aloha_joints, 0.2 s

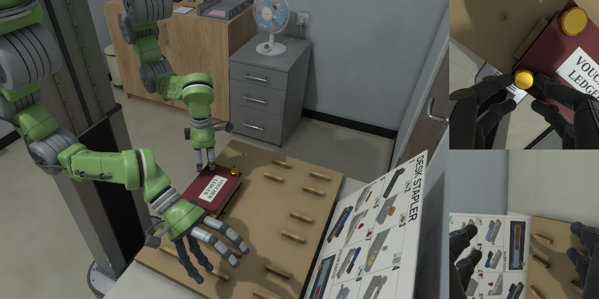R joints 2 -46 65 93 154 66 -20, 548 -241 1019, 81 -14 -57, -58 -10 -81, 114, tips 18 -65 147, 18 65 147, -18 65 147, -18 -65 146. L joints -29 -51 76 88 119 148 -83, 318 69 942, 1 0 -100, 62 -79 0, 23, tips 18 19 147, 18 -21 147, -18 -17 146, -18 18 146. Torso joints 764. Base. Camera 744 -540 1619, -39 66 -64, 87 49 -3
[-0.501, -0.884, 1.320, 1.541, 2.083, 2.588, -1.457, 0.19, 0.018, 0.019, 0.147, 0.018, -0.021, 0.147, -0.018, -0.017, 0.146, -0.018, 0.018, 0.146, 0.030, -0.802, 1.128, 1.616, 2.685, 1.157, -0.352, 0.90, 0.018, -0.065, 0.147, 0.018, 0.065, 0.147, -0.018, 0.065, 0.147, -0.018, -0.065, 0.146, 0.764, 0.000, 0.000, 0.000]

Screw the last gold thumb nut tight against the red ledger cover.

[-0.501, -0.884, 1.319, 1.540, 2.083, 2.588, -1.459, 0.04, 0.018, -0.001, 0.137, 0.018, 0.011, 0.131, -0.018, 0.010, 0.132, -0.018, -0.010, 0.132, 0.030, -0.802, 1.128, 1.616, 2.685, 1.157, -0.352, 0.90, 0.018, -0.066, 0.147, 0.018, 0.064, 0.147, -0.018, 0.065, 0.147, -0.018, -0.066, 0.146, 0.764, 0.000, 0.000, 0.000]
